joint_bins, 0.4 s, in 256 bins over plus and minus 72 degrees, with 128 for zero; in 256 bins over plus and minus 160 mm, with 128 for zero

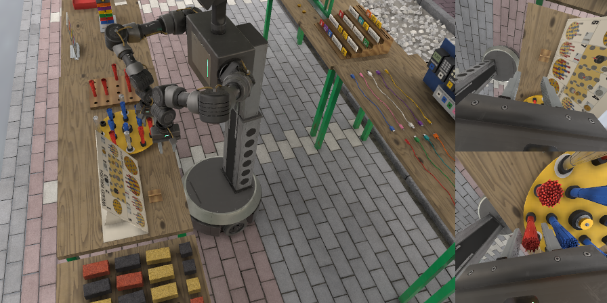R joints 92 1 -116 110 -64 -7 132, 397 -39 931, 0 0 -100, 91 -42 0, 42. L joints 129 45 -128 129 -67 16 -113, 420 320 1123, 0 0 -100, 98 -19 0, 42. Torso joints 834. Base. Camera 703 1362 2343, -31 -58 -75, -90 43 4

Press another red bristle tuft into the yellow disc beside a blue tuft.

142 132 138 139 122 141 136 97 128 128 128 128 128 128 128 97 128 128 128 128
